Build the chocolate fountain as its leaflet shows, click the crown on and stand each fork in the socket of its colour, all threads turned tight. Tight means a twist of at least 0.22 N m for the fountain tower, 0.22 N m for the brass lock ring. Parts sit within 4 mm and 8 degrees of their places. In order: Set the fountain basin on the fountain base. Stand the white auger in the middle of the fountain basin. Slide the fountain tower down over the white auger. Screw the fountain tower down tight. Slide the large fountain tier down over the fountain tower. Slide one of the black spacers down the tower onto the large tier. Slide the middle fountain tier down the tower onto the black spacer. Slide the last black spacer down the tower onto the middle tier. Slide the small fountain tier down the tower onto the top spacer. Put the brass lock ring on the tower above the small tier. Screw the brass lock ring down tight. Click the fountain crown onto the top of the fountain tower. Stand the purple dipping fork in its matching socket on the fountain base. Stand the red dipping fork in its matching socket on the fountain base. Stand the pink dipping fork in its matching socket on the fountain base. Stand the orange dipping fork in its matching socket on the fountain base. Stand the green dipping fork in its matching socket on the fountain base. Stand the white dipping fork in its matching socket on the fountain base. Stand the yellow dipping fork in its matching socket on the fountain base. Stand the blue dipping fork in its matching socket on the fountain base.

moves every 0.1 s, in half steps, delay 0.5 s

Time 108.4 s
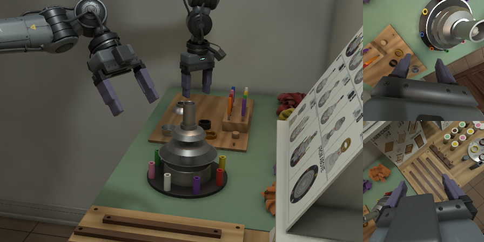C523 R482594489548577458434500425094e383556461 L519629603500600500417500444064e510520664

L519568599e468540551
L520566597e470538543
L515560587
L514552573
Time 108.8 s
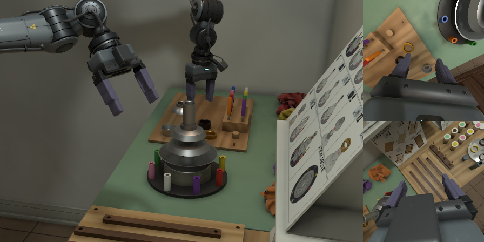C523 R482594489549577458434500425094e383555461 L524644625500600500417500444067e505525677

L511538553
L507522536e485522513
L503510516e487516511
L501504506
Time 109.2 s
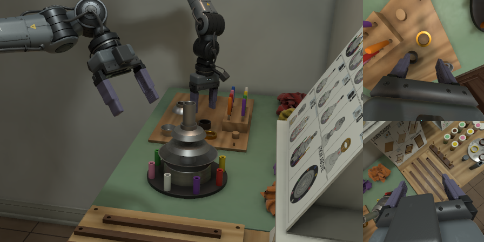C523 R482594489548577458434500425094e383555461 L528659647500600500417500444067e499533686

hold
L500500500
hold
hold
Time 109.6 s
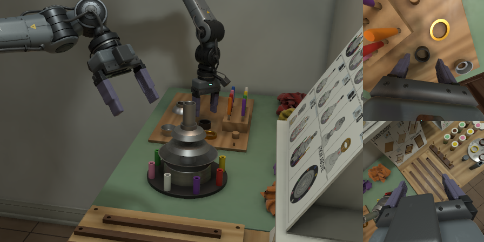C523 R482594489548577458434500425094e383555461 L529665655500600500417500444067e496537689

L502514500
L502530500500498500500
L500542500
L500542500
L500536502
